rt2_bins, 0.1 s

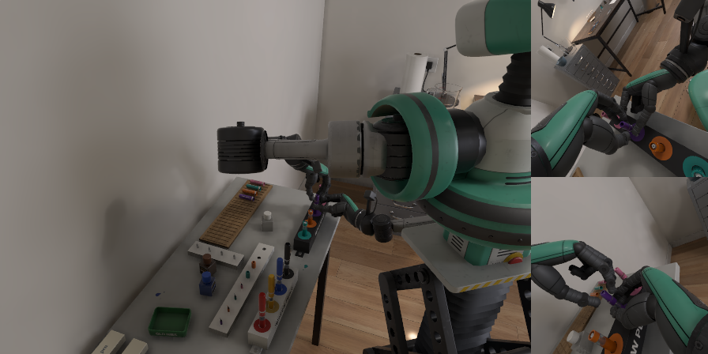R 419 196 74, 45 87 -21, 89 -45 1, 7, tips 15 34 124, 22 56 126, 7 57 125, -10 43 56, -22 42 51. L 421 203 111, -1 1 -100, -35 94 1, 20, tips 15 -30 124, 24 -64 125, 6 -64 125, -10 -40 65, -21 -39 58. Base. Camera -552 607 840, 82 -20 -54, -24 -97 0

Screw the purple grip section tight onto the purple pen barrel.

0 128 128 128 128 128 128 255 128 128 128 128 128 128 128 128 128 128 128 128 128 128 128 128 128 128 128 128 153 202 128 128 128 128 128 128 128 128 128 128 128 128 128 128 128 128 128 128
